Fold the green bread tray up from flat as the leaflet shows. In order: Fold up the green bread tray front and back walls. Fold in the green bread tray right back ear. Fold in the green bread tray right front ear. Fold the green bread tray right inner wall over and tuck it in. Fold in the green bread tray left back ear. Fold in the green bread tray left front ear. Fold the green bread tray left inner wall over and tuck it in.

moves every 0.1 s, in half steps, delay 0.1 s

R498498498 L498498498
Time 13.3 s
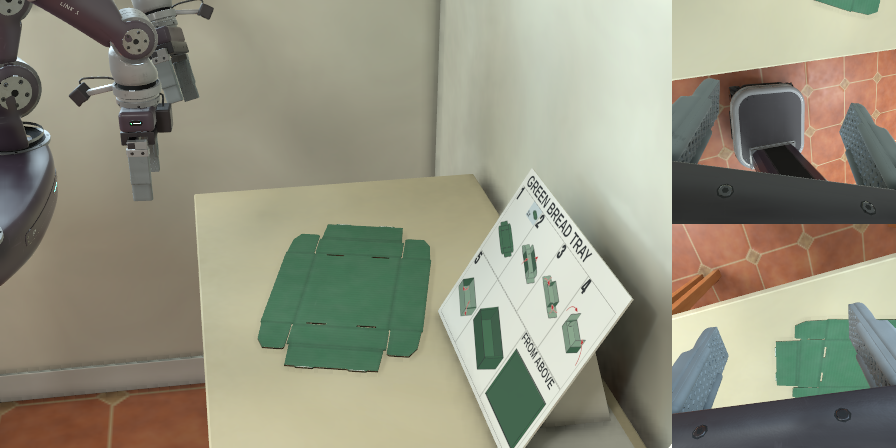C527 R424666618500600500495500600094e369572598 L427667709527590467486470406094e366572697

B503502499
B510508495
R502500502 L502500502 B520515490
B530522485
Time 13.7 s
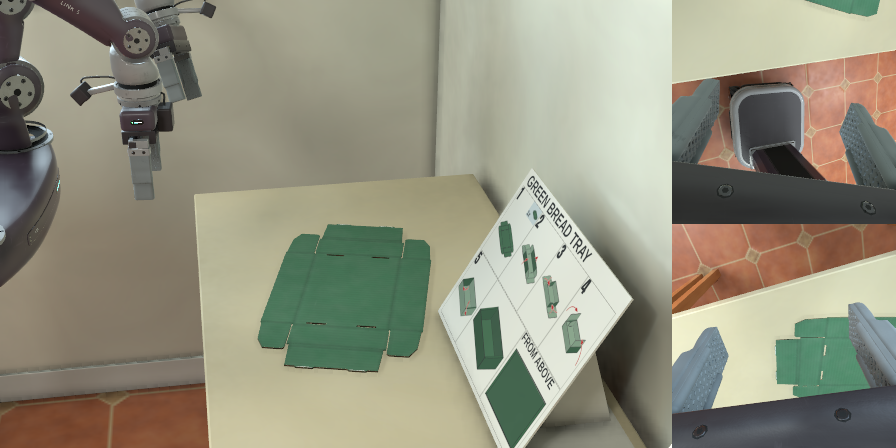C527 R425666618500600500496500600094e371572599 L429666709527590467485470406094e368572698

B538528481
B544533478
B549536476
B551538475
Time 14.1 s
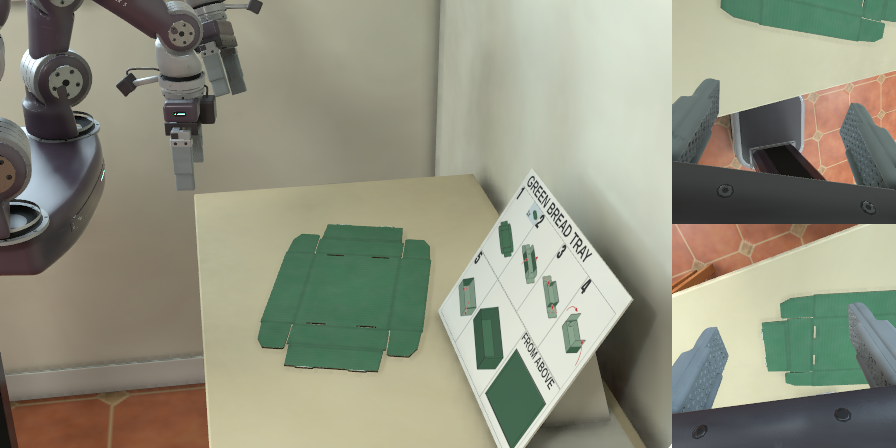C527 R442666628500600500502500600094e384572610 L451667718525590465479470407094e387572709

B551538475
B549536476
B544533478
B538528481
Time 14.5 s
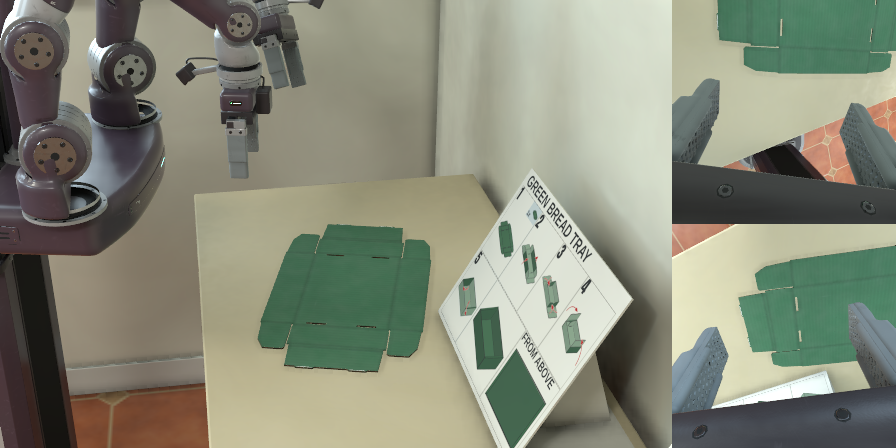C527 R464666639499600500510500599094e407572626 L481667728521590463472469409094e419572725

B530522485
B521516490
B511509495
hold
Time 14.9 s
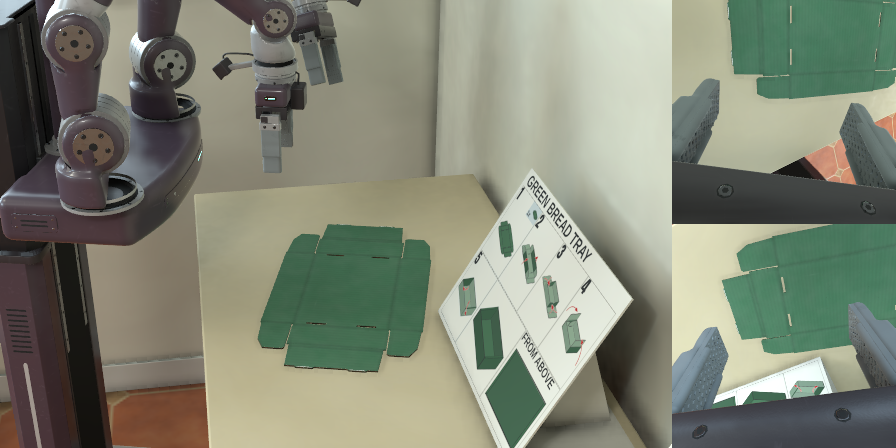C527 R473666642499600500513500599094e415572631 L493667731520590462469469410094e429572730

hold
hold
hold
hold
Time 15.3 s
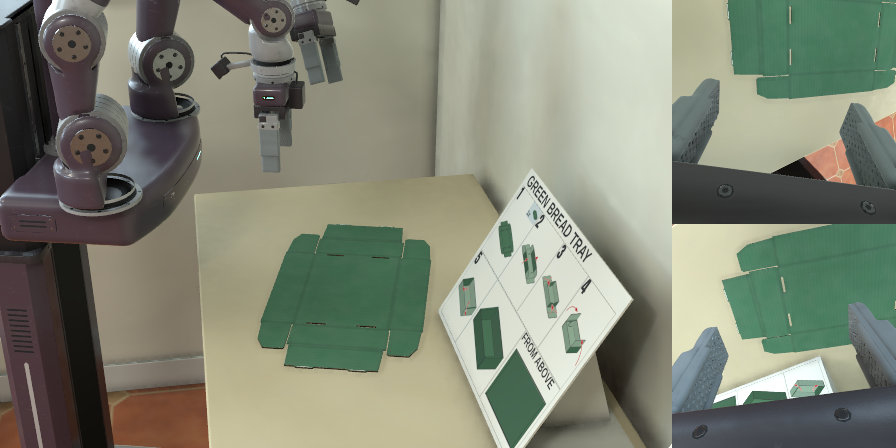C527 R473666642500600500513500599094e416572632 L493667731521590462469470410094e431572730

hold
hold
hold
R498500498 L498500498
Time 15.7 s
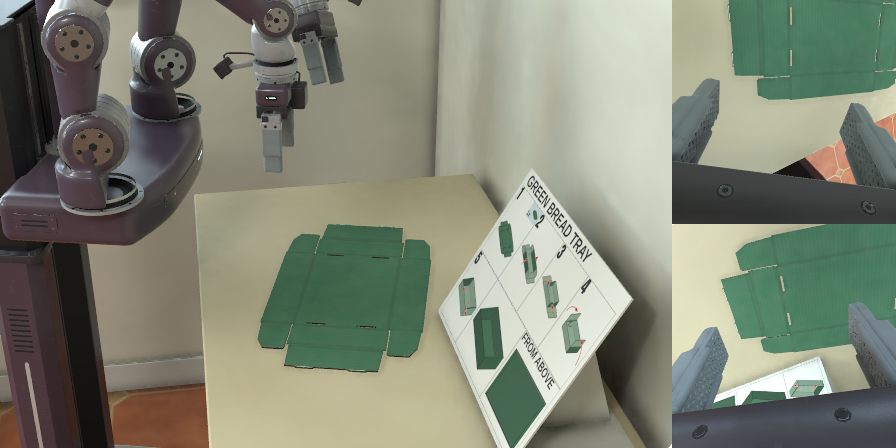C527 R473666642500600500513500599094e416572632 L493667731521590462469469410094e431572730

R498510500e500512500 L498510498e500512500
R500526500e500526500 L498524500e500526500
R500532498e498536500 L500532500e498536500
R498526498e498530500 L500528498e500530500
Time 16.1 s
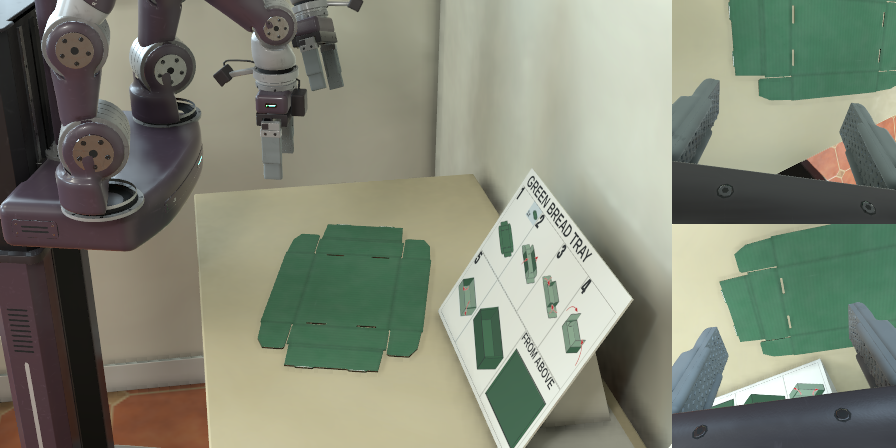C527 R473671642500600500513500599094e416577632 L493672731521590462469469410094e431577730

R498514498e498516500 L498512498e498516500
R498502500
hold
hold
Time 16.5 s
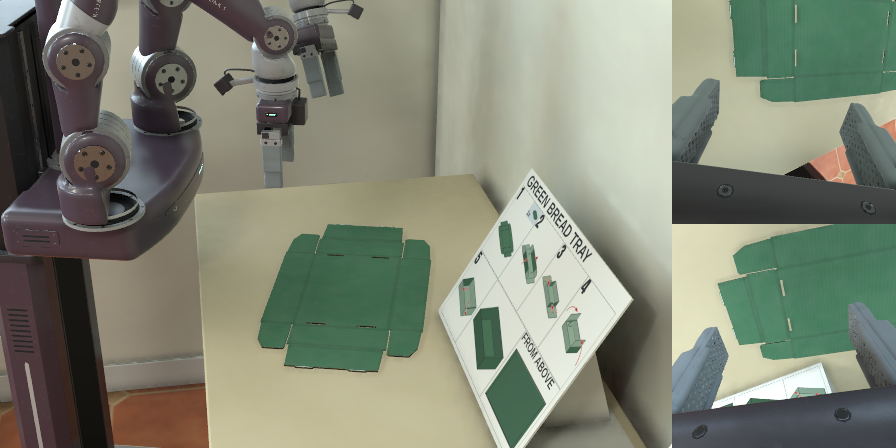C527 R473672642500600500513500599094e416579632 L493674731521590462469470410094e431579730

hold
R499512508512504502500 L505512483498510502500
R501524518527510502500 L513524466495520505500
R506534525537516502500 L520534450493530505500
R509540533543520501500 L525542441490536504500
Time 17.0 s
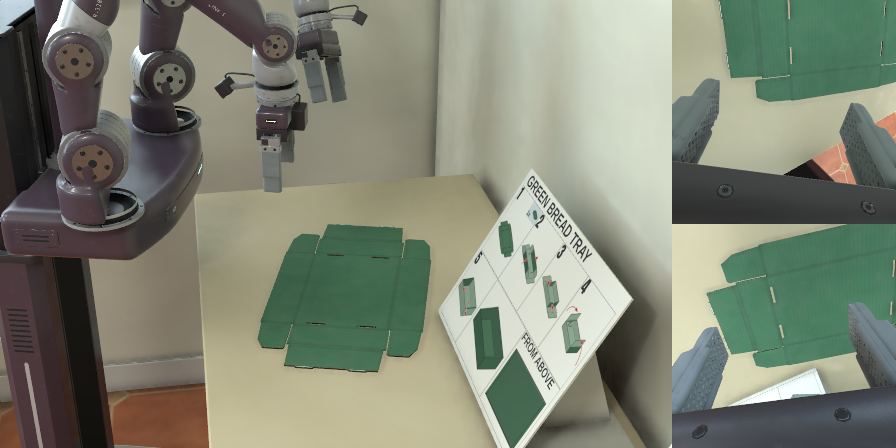C527 R473675644499600509517491598094e418580632 L494676727516590459463467413094e435580731

R510542535542524499500 L525546437490538504500
R507542533542528497500 L525546437492538503500
R507542531538532498500 L525544439494538501500
R509544529532534497500 L525544439496538501500
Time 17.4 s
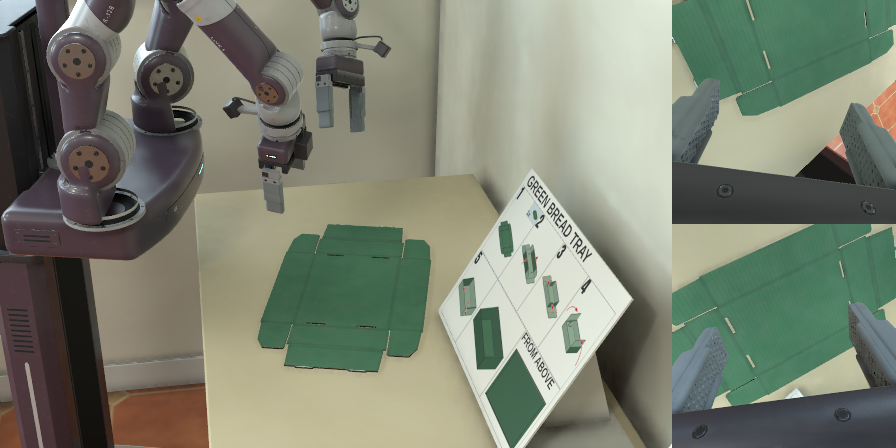C527 R475684652502592540533462586094e426583629 L500686714500588452442461429094e452586732

R510546527526536498500 L523546440498538498500
R508546525520540499500 L525546441499538496500
R508548523512542500500 L525548441503538495500
R505550521507544503500 L525548443507538493500
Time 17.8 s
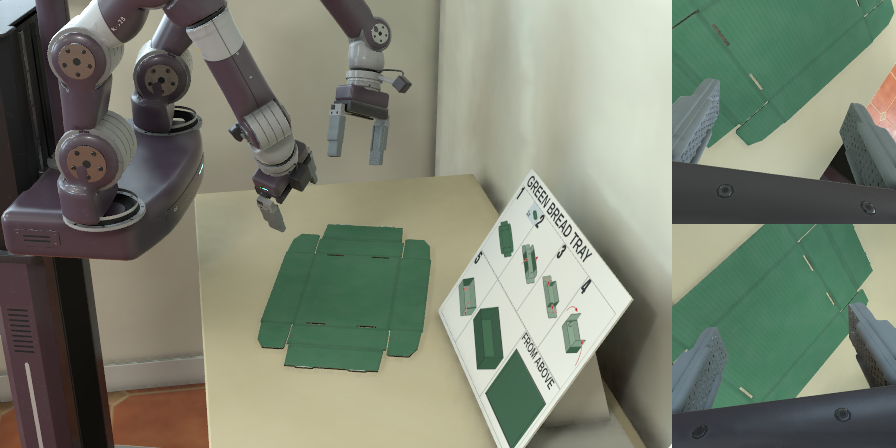C527 R478696659518582555557446562094e434590628 L507698700484587454422460452094e470598724

R505550517499546506500 L526546445509536493500
R502552514491546509500 L528546445511536490500
R500552510486548514500 L528548447513538490500
R497552509480548517500 L528546447515538490500
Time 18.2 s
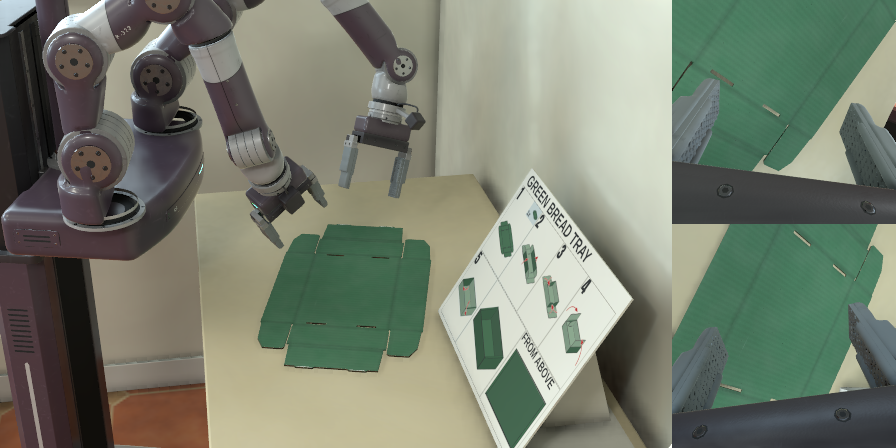C527 R480706662529583547575450543094e436595632 L512708690477591465411466471094e476605716

R493550507477548520500 L530546449516536487500
R489546506473548522500 L530546449516536485500
R485544506473548522500 L529546451518536483500
R483544509475548522500 L531546451519534481500
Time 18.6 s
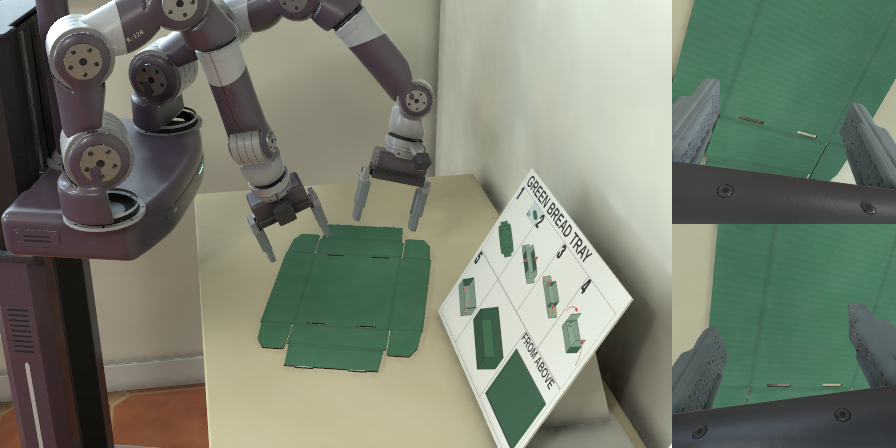C527 R478719663526595517594471515094e439601645 L519719677477596485403476497094e483619700

R481544509477548524500 L531544451519534481500
R481544509481546523500e551530557 L531542451517532481500
R485534508489536518500 L524534462513524482500
R487520508496524511500 L516522473510516486500
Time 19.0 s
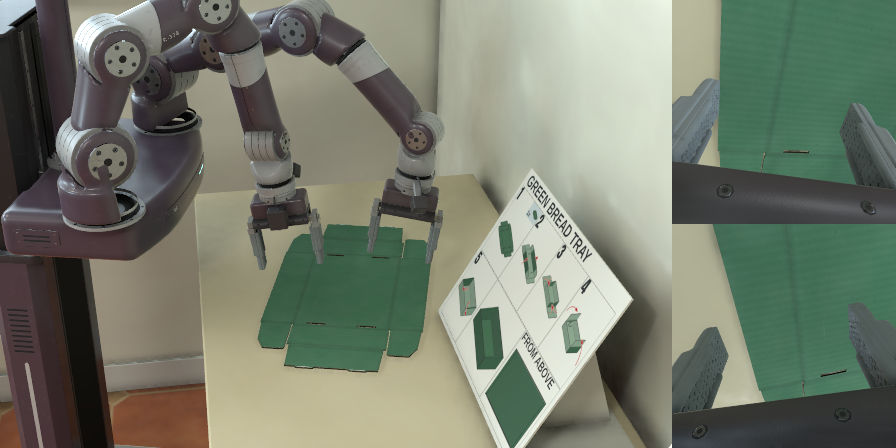C527 R475728665513599496598487487094e447606655 L525728668486599501402486516094e483628691

R490510504499512504500 L508508485505510491500
R496502501
hold
hold
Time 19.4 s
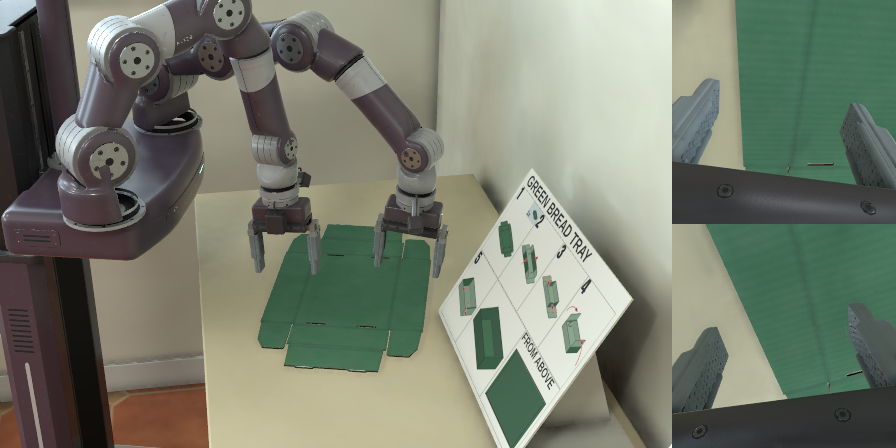C527 R474731666507599493597491476094e450608658 L528731665493599507403491524094e483632687

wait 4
R498498500
hold
hold
R498502500 L498502500
R502524500 L500522502502500500500
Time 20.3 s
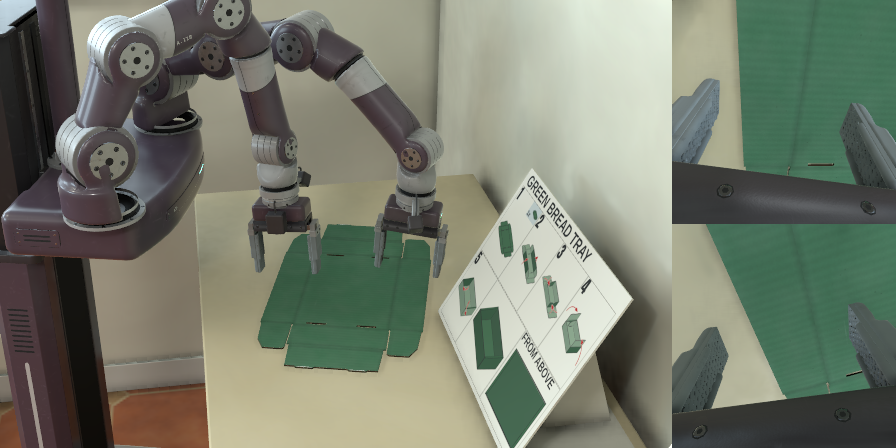C527 R474731666507599493597491476094e450608658 L528731665493600507403491524094e483632687

R504544499 L503542506
R504544499 L501544504
R502530500 L498532502500498500500
R498518500 L496520501
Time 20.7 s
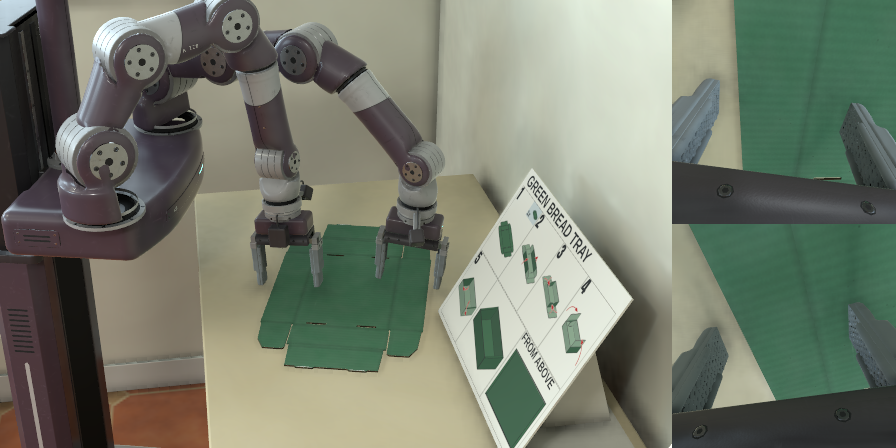C527 R475738666507600493597492476094e453615659 L528739665492599508403491524094e484638686

R498512500 L496512501
R500508500 L496508501
R504504499498500498500 L492506501
R508500499 L488504502
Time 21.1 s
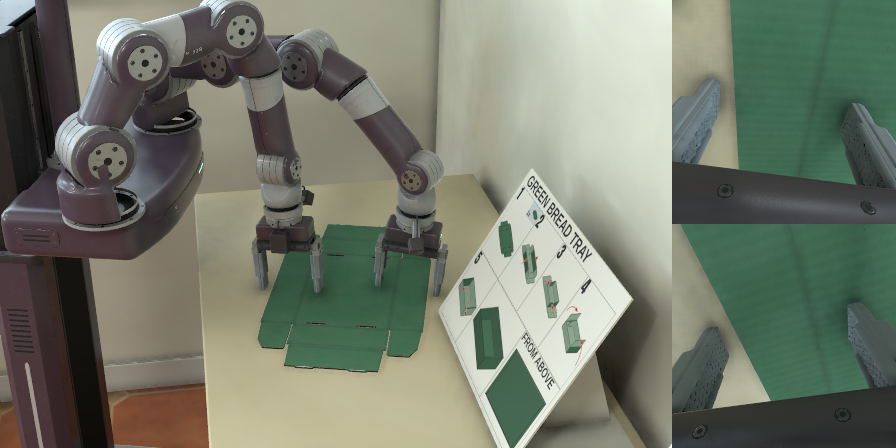C527 R475740666506600494597492476093e455616660 L528742665493599507403492523094e485640686

R512498498 L484502502
R516498498 L482500503
R514496498 L484502502
R512496498 L486502502
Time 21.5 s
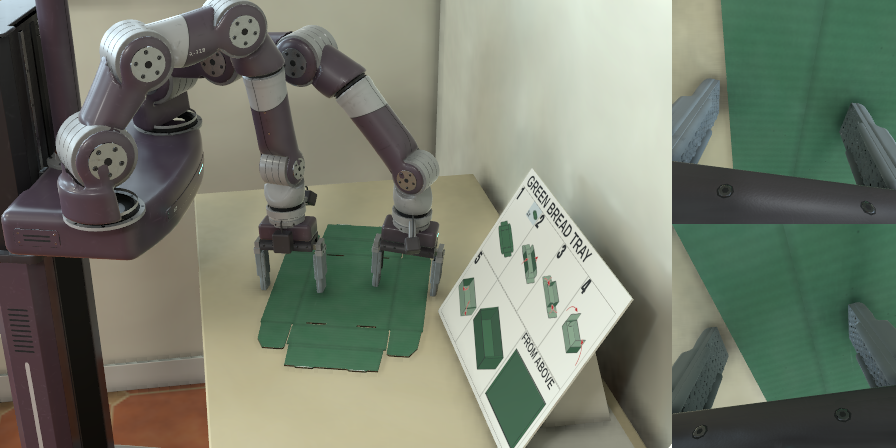C527 R476740666506600493597493476094e456616659 L526742666494600507403492523094e484638686

R510496500 L486502502
R506498501
R504498501
L490500504
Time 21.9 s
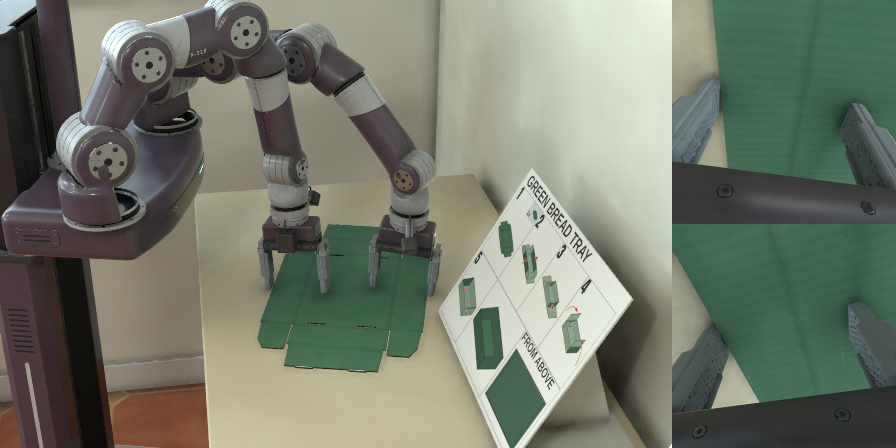C527 R478740665506600493597492477094e457617659 L525742665494600507403493523094e484637686

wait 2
R506500499511498492500 L488498502489500508500
R508500501524496486500 L488494502476498514500
R509496503528492483500 L486494502472492517500
R511492504524486484500 L488492500474488516500
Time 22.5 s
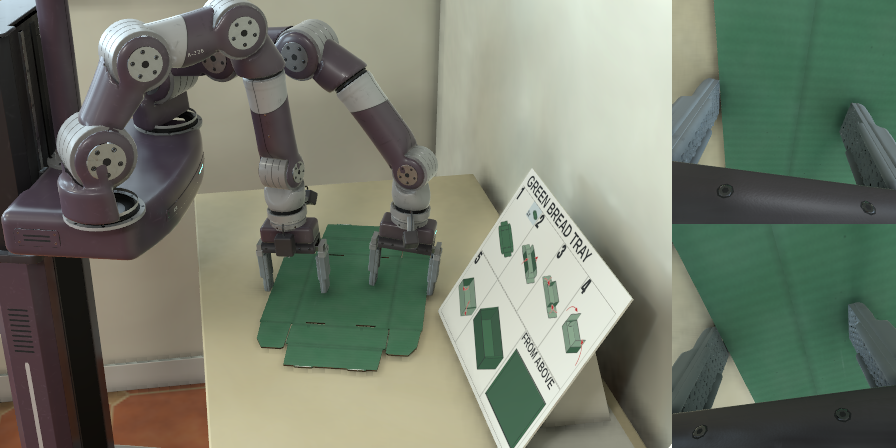C527 R478740665510599502597491477094e456616656 L525741665490600498403491522094e485636689

R511494506520482485500 L487494496478484516500
R513494506518482487500 L489494496480482513500
R515494504522488486500 L491494497476488512500
R514492500528494485500 L492494501472496513500
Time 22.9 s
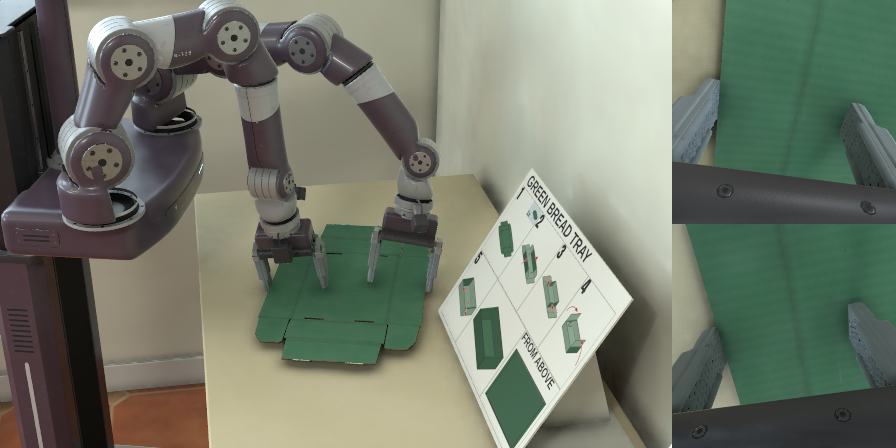C527 R477738667515596523598487487094e456616647 L524739664483596477402485512094e488635696

R514492500530498485500 L492494501469500511500
R514492500530498487500 L492494501467500507500
R514492502530498487500 L490494502467498507500
R512492502529498491500 L490494500469498507500
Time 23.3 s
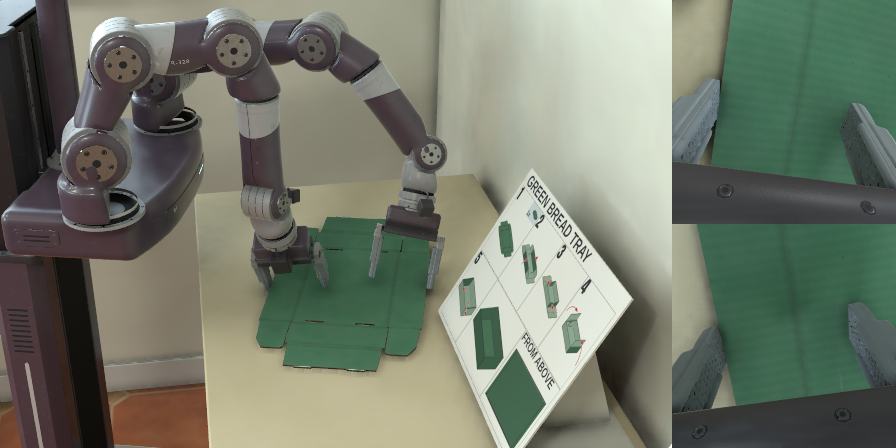C527 R478737666519589542598486486094e457618640 L524738664479589459402484514094e490637702

R513496504521498503500 L486502498479498493500
R515502504513498516500 L483508497489498480500
R516502501508500523500 L482506499494500475500
R518498501506502523500 L480502501494502477500
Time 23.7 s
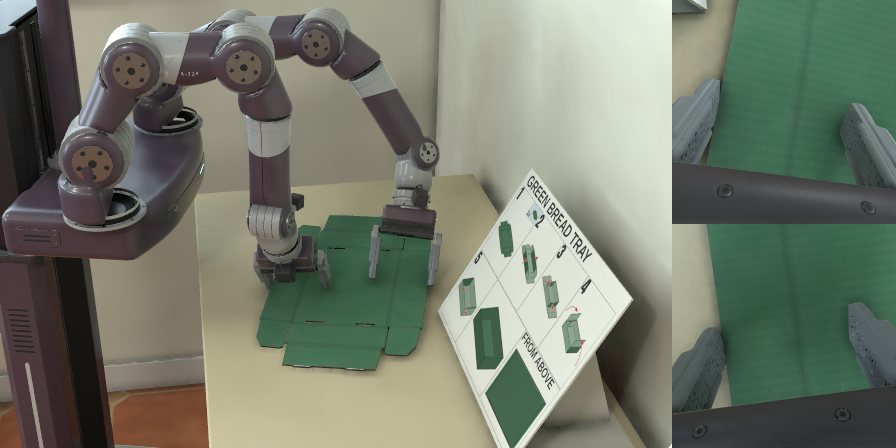C527 R479738667510582556599497487094e465622633 L524738664491582444401497513094e489634706

R518498501503502522500 L478500501497502478500
R520496499503502518500 L478500501497502480500
R520488499500502502500 L480502501498504490500
R522480501498500484500
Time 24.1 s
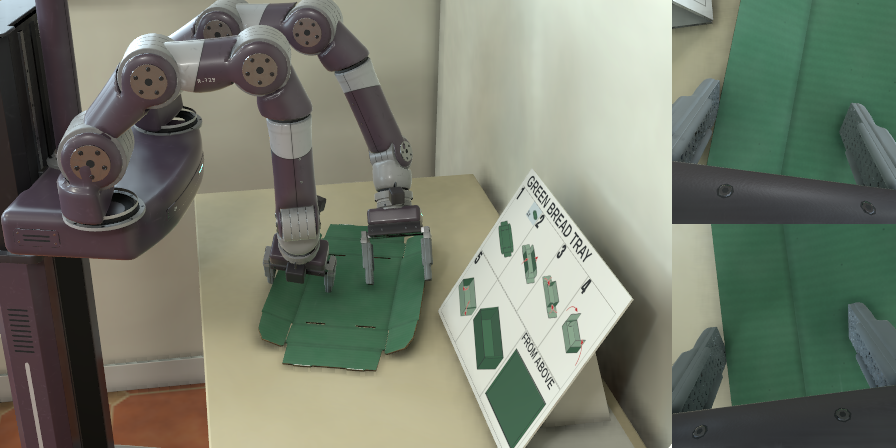C527 R479737667496582558598514487094e469622632 L523738664506581442402516512094e487630706

R524470500498500474500 L484506501
R526466498498502472464
R518466499498502476500 L484508501
R512468502497502482460 L484508501
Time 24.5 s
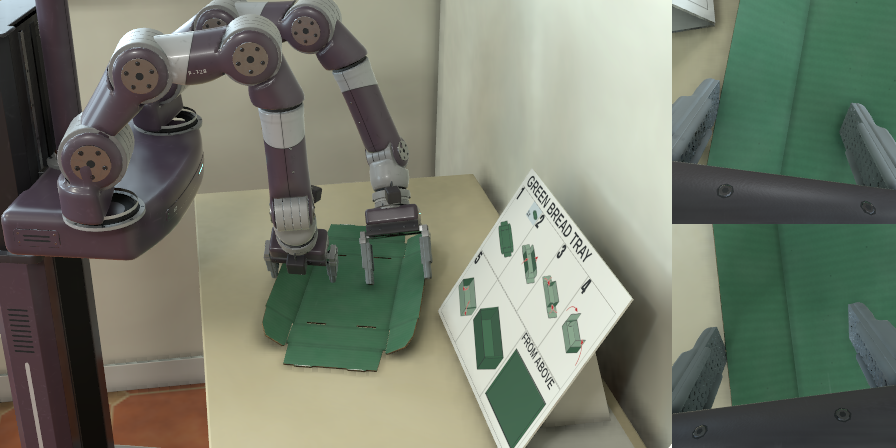C527 R481731667507582557599500488076e463615633 L524737664507581441402518513094e486630706

R524480500498502484462 L480512499
R524492500
R530498497
R540504496499500494500
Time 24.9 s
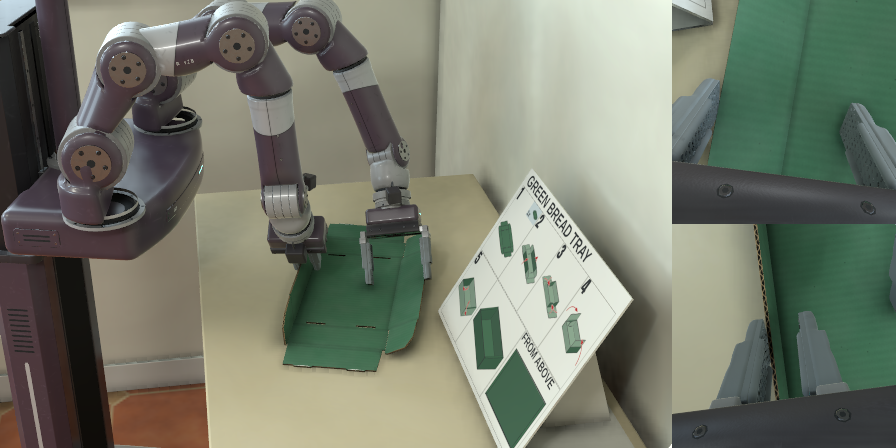C527 R484728667513582556599494487024e461613633 L523738664505581442402516513094e487630706

R544512495
R540518496
R532520497
R524518496 L492504499
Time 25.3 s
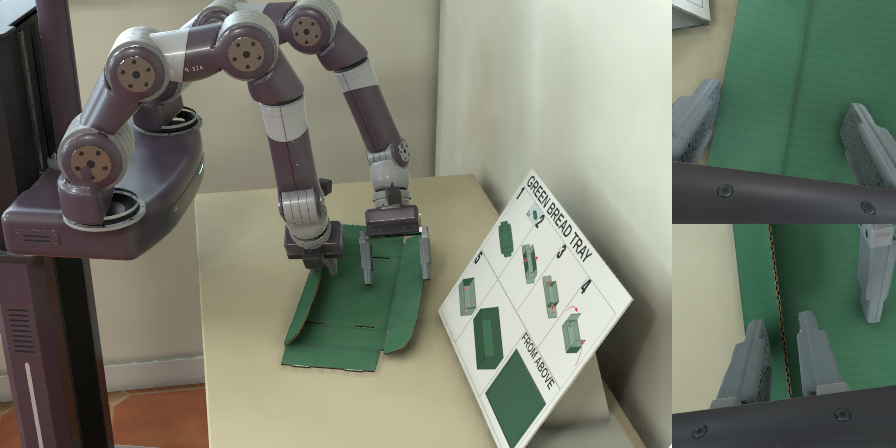C527 R491730666513582555599493488024e465617632 L523738664505581442402516514094e487630706

R522520497
R522524497
R520522499
hold
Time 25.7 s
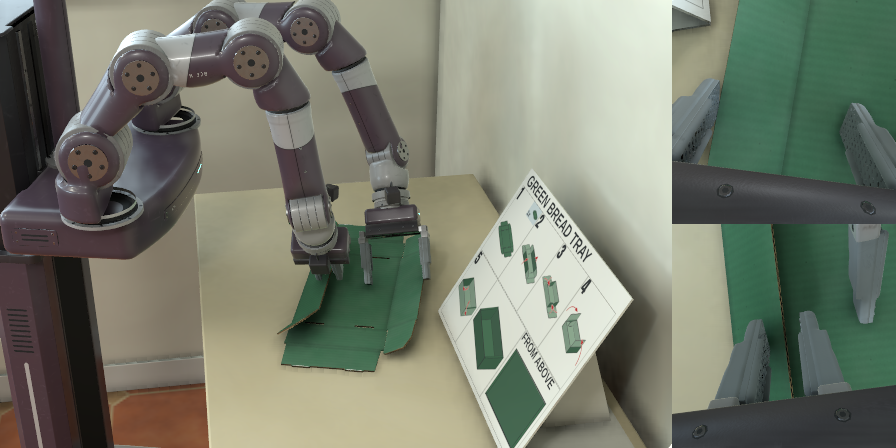C527 R493732666512582556599494488025e467620631 L523738664505581441402516514094e487631706

hold
hold
hold
hold
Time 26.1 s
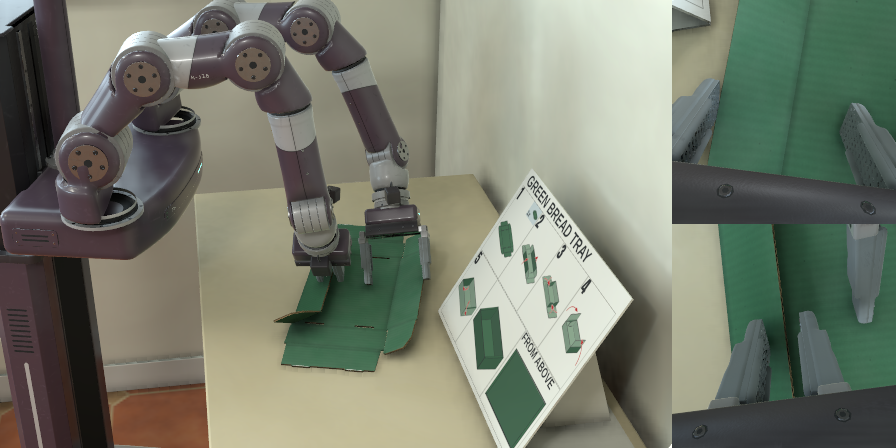C527 R493733666512582556599494488025e467620631 L523738664505581441402516514094e487631706

hold
hold
hold
hold
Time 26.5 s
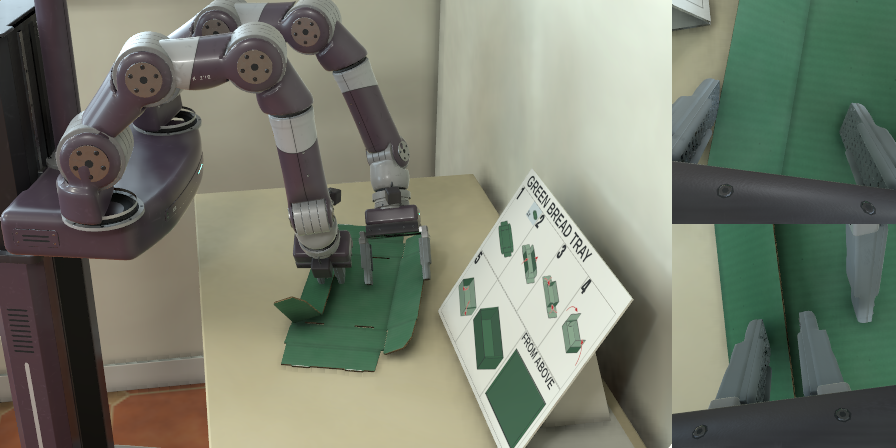C527 R494734666512582556599494487025e468621632 L523738664505581442402516514094e487631706

hold
R510506500 L486490500502500510500
R512506500 L480478499503498520500
L476472500504500526500
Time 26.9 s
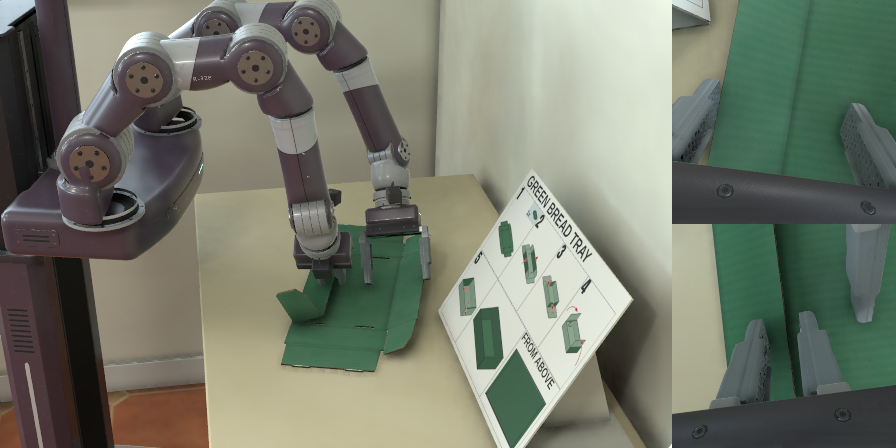C527 R494735665513582556599493488025e468621632 L523737664503581442402513513094e487630706

L476472500502502526468
R508506501 L482480501501502520500
L488492500502502514460
L489506498509502503469
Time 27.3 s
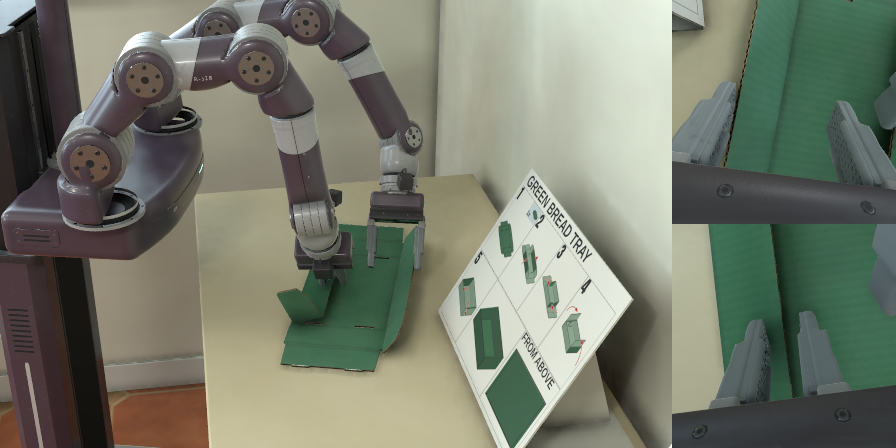C527 R494734665513582556599493487024e468621632 L521731664490582444401497513050e487627706

L499506496513500490460
L499504496509500491467
R504502501 L500504498
R490482504 L498510498
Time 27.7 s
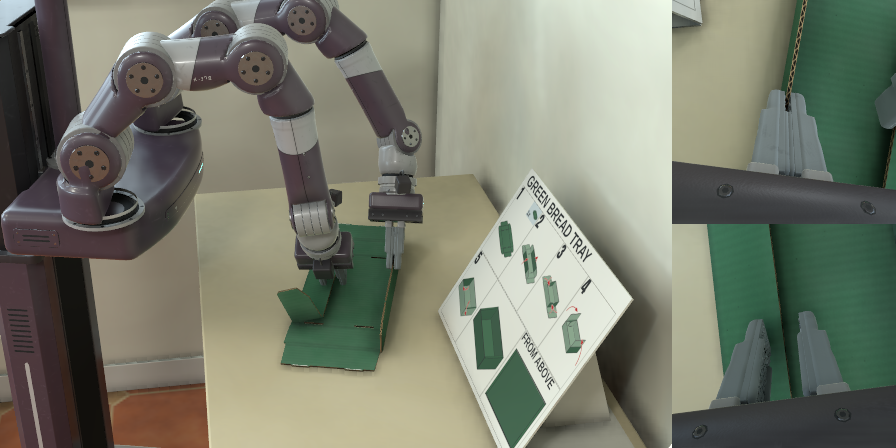C527 R494734665513582556599493487024e468621632 L521731664494586449401501513002e485625704

R473462506 L496516499
R455462509
R447474508502500500512
R451486508
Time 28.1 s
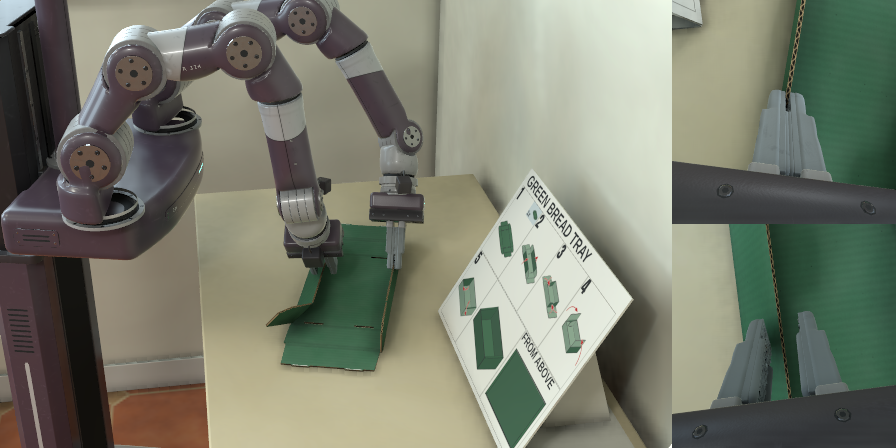C527 R487728667515582555599491487023e461614633 L521731664493586449401501514002e486626704

R459490507500500500500
R472474504
R491458495500500500497
R518460461
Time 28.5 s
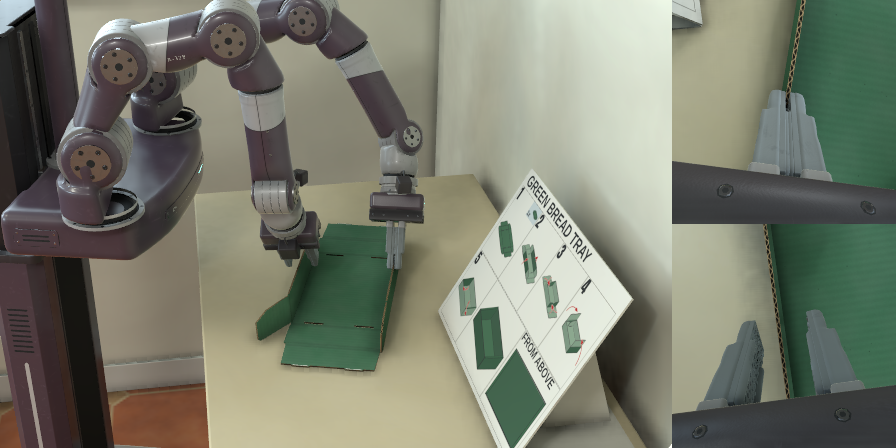C527 R480723667515582555599491487035e456608633 L521731664493586449401500514002e486626704

R540474423500504502493
R556488408503512504500
R567496410503520504493
R573502413501526504500
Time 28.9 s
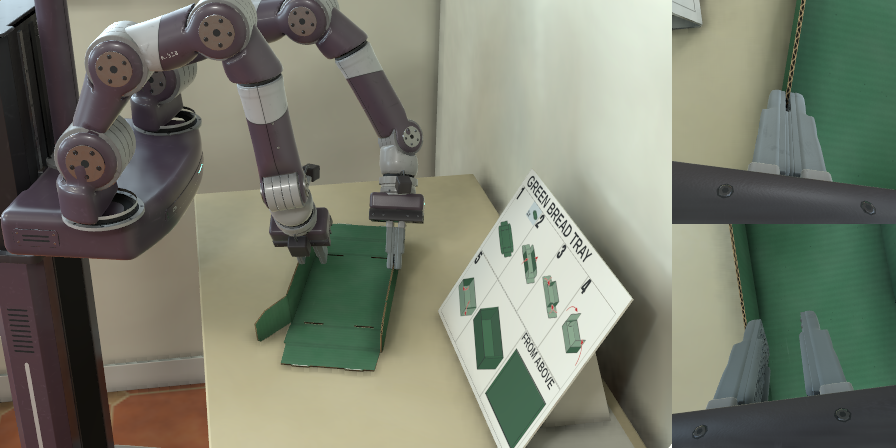C527 R487718654516581556598492483027e457606624 L521731664493586449401500514002e486625704

R578506417501530504492
R580510418501532504500
R580510418501532504495
R580510418501534504500
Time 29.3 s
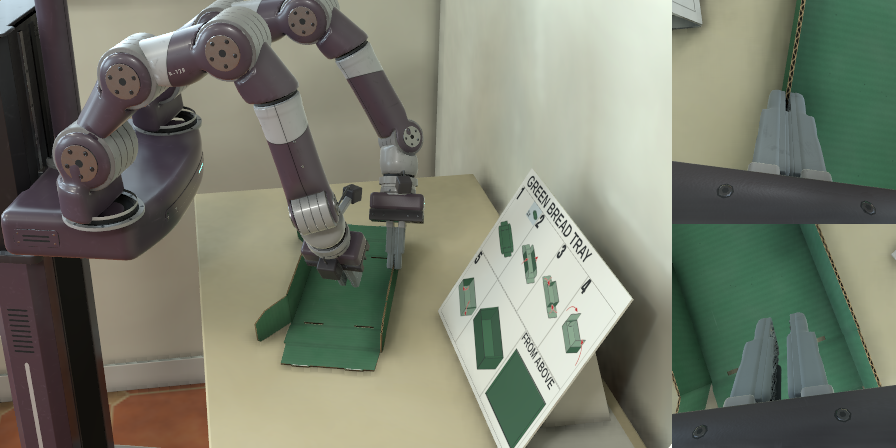C527 R506720634526582552592497460004e463612611 L521731664493586449401500514002e486625704

R579510421501534504495
R565508437500528502500
R547504454500520500500
R524502474
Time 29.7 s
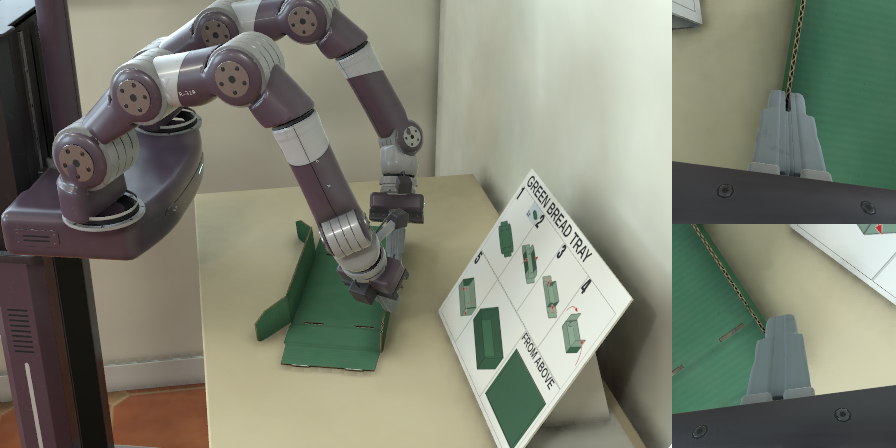C527 R521722620533582547581500442000e466618605 L521731664493586449401500514002e486625704

R509498491498504500500
hold
hold
hold
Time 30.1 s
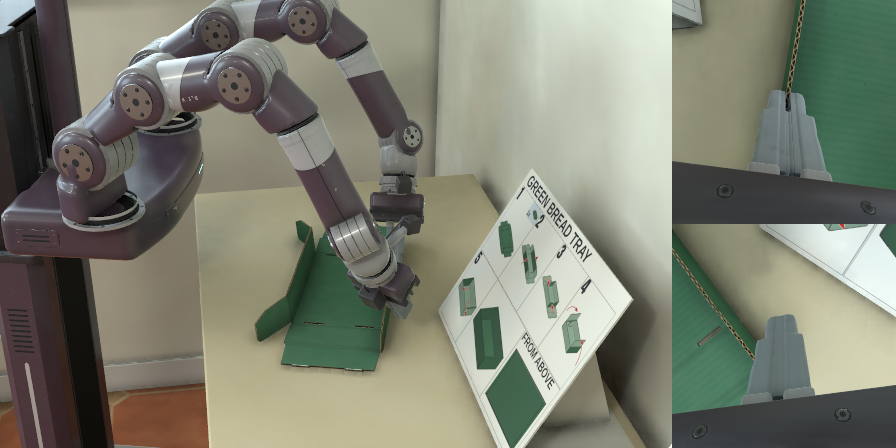C527 R524722618534582545580500439000e467619605 L521731664493586449401500514002e486625704

hold
R500500502
R500502502
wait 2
R500498500
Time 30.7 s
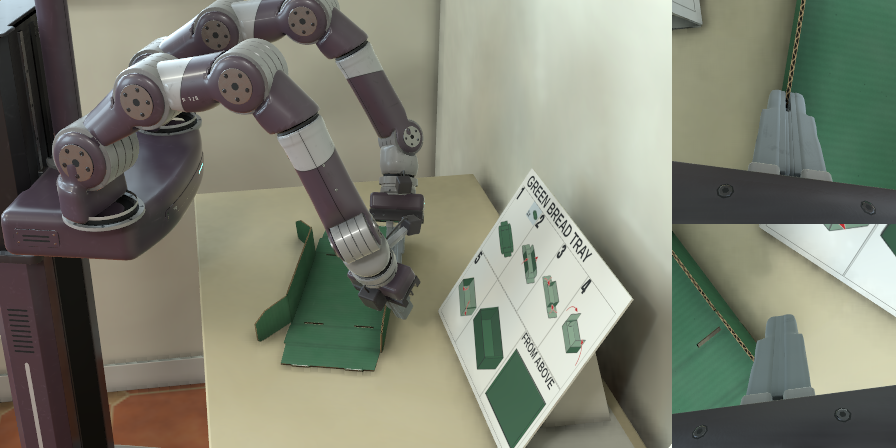C527 R524722618534582545579500439000e467619605 L521731664493586449401500514002e486625704

hold
R494518501500500498500
R485550504
R465558508497492494500
R437538514492478489500
R426516522488470488500
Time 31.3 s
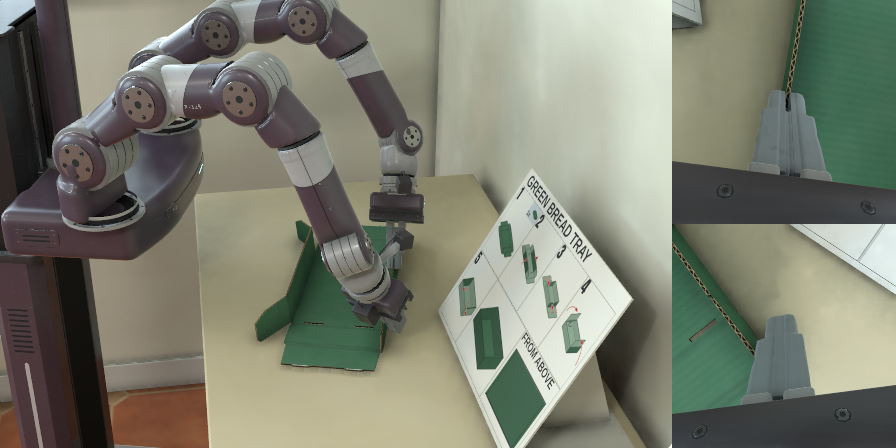C527 R520731619535582545581498441000e468624604 L521731664493586449401500514002e486625704

R432506533488468488500
R448504545490466487500
R464506552490464487500 L496516499
R478506556490464489500
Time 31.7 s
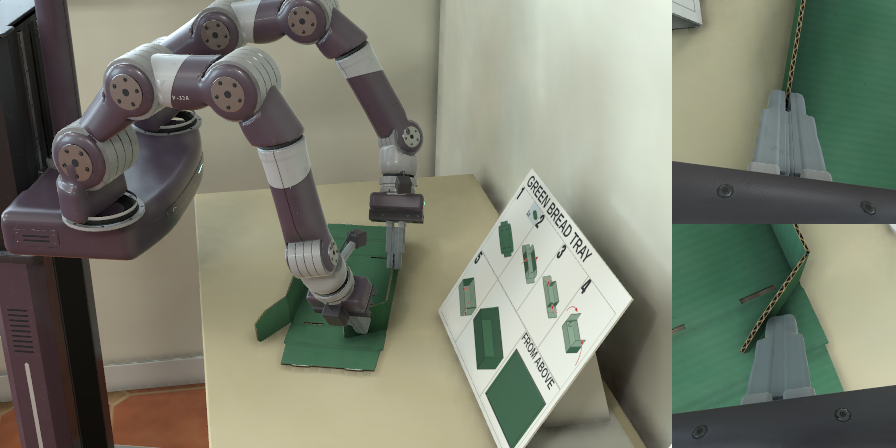C527 R505733626533582547592483466000e464622608 L521731664493586449401501514002e486625704

R495506557490464489500
R514508561492466489500
R532510562492468489500
R545508552494474489500
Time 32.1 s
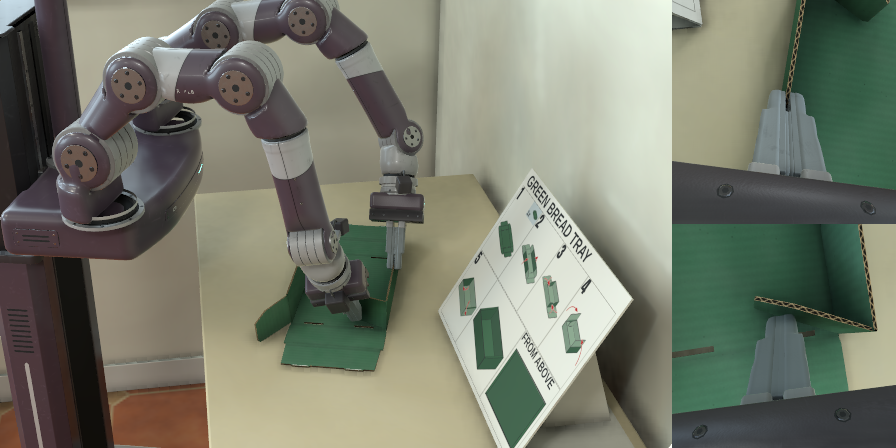C527 R506735639527583548596473492000e467624617 L521731664493586449401500514002e486626704

R542504536496484490500
R531500517497490492500
R513500506497492494500
R488496486497488492500
